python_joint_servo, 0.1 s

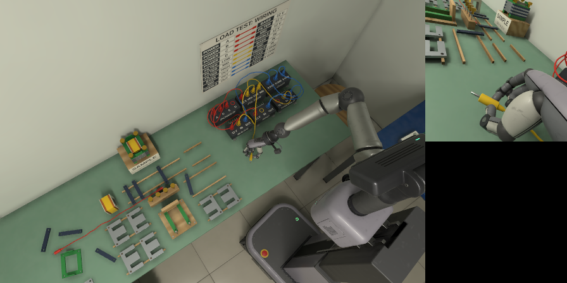R joints 99 41 42 106 -31 -2 -23, 447 -13 40, -25 42 -87, 84 55 2, 2, tips 15 27 90, 15 47 91, 6 38 53, -8 35 48. Torso joints 797. Base. Camera 223 450 1329, 29 -28 -92, -68 -73 1
arm.servo_j([1.729, 0.716, 0.733, 1.843, -0.542, -0.029, -0.408])
arm.gripper.move(0.002)
arm.move_thumb(0.015, 0.027, 0.090)
arm.move_index(0.015, 0.047, 0.091)
arm.move_middle(0.006, 0.038, 0.053)
arm.move_ring(-0.008, 0.035, 0.048)
torso.move(0.797)
base.move(0.000, 0.000, 0.000)

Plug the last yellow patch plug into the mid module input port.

arm.servo_j([1.886, 0.633, 0.591, 1.896, -0.484, 0.045, -0.382])
arm.gripper.move(0.000)
arm.move_thumb(0.016, 0.031, 0.088)
arm.move_index(0.017, 0.043, 0.089)
